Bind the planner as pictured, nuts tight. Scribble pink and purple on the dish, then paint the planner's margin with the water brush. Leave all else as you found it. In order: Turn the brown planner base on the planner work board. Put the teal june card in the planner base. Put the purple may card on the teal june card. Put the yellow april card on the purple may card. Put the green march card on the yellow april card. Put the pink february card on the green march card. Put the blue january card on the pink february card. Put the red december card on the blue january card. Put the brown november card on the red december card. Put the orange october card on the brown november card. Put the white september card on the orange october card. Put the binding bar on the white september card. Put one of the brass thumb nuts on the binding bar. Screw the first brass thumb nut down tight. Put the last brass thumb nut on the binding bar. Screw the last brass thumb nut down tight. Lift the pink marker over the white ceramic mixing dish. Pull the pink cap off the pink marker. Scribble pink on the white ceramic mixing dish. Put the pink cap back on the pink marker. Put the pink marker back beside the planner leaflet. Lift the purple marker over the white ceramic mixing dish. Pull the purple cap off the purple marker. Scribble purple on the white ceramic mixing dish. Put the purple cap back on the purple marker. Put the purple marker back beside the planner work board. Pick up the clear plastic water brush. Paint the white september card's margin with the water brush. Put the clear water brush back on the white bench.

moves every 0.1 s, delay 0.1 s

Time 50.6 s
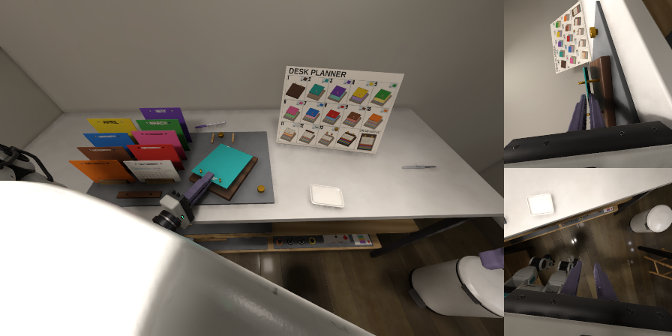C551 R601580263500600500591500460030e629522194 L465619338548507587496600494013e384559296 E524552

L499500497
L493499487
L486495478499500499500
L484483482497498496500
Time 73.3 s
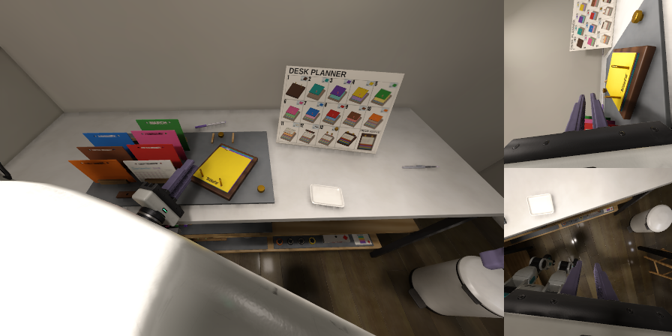C551 R601580263500600500591500460030e629522194 L452599342528502596534593488028e377549291 E524552

L486477549494484470500
L488481548493484469500
L489484545492484469500
L490486542491485470500
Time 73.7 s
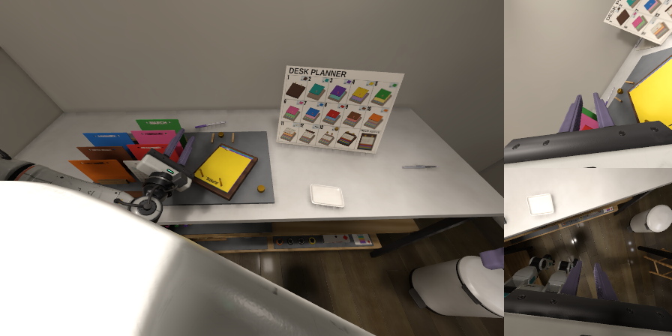C551 R601580263500600500591500460030e629522194 L446590363505505600575566493027e379548294 E524552

L491487537489486470500e506492509
L491489533488486470500e504489508
L490490528487485471500
L489492523487484472500
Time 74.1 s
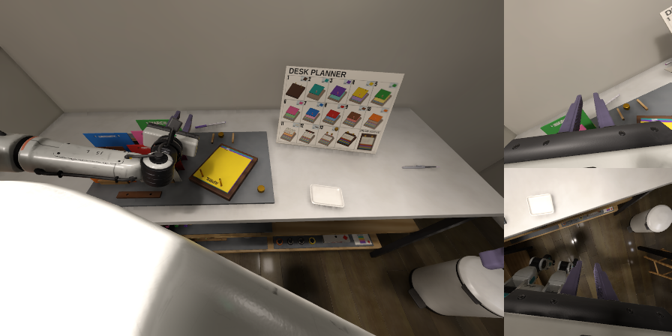C551 R601580263500600500591500460030e629523194 L442586377490521597595531503027e380545296 E524552

L488493518488482473500
L488493515487479475500
L487494511486477476500
L486496507485476477500
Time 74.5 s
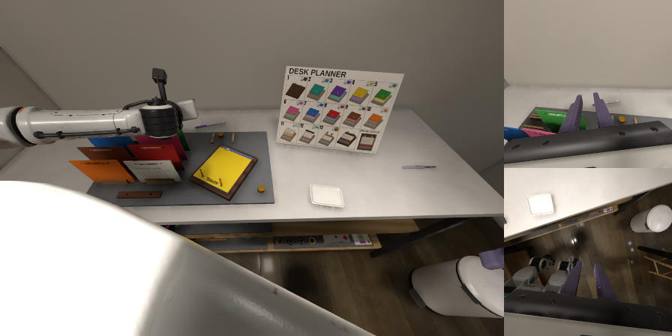C551 R601580263500600500591500460030e629522194 L436582385474549583593490535027e383542302 E524552

L484497504484476478500
L484498502484476478500
L485500499483476478500
L484502497481476478500
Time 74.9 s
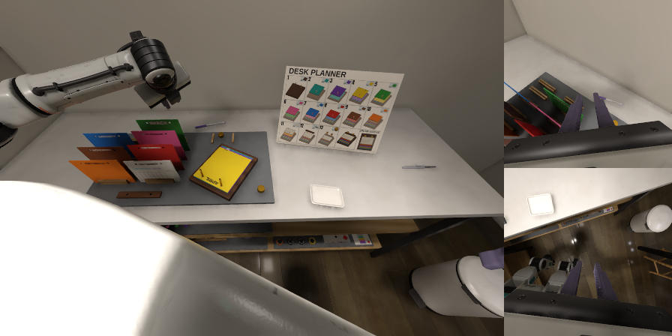C551 R601580263500600500591500460030e629522194 L430580387469573560571475566027e387541305 E524552

L484504496481476478500
L483506494481475479500
L482511491481475480500
L481515490482475481500
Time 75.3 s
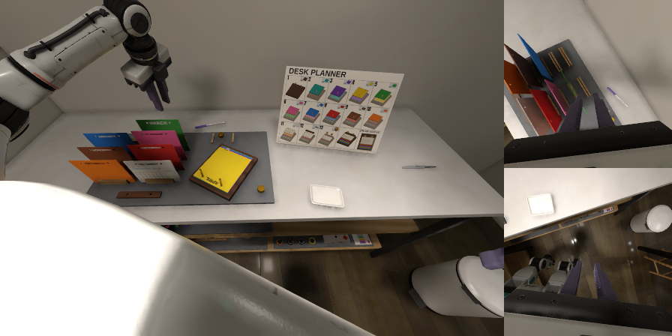C551 R601580263500600500591500460030e629523194 L422583384482595525532482593027e391540309 E524552

L482521490485477485500
L485525490488482489500
L491528494494489494500e496502497
L496527498498496498500e496503496
